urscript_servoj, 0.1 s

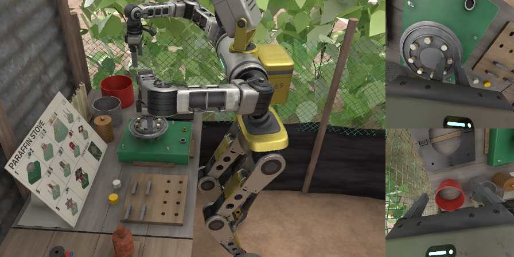R joints 106 70 -97 100 -83 97 -138, 423 -363 236, 0 0 -100, 19 98 0, 110. L joints 99 15 -108 102 -84 72 -96, 386 4 125, 0 -2 -100, 0 100 -2, 23. Torso joints 396. Base. Camera 363 1114 947, -10 -79 -60, -99 13 0
servoj([1.8574, 1.2132, -1.6942, 1.7536, -1.4434, 1.6934, -2.4083]) # right
rq_move(0) # right
servoj([1.7321, 0.2598, -1.8814, 1.7745, -1.4662, 1.2625, -1.6706]) # left
rq_move(201) # left
set_torso([0.396])
set_base([0.000, 0.000, 0.0000])

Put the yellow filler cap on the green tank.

servoj([1.8575, 1.2122, -1.6942, 1.7534, -1.4434, 1.6936, -2.4076]) # right
servoj([1.7562, 0.3071, -1.8664, 1.7820, -1.4403, 1.2879, -1.6970]) # left
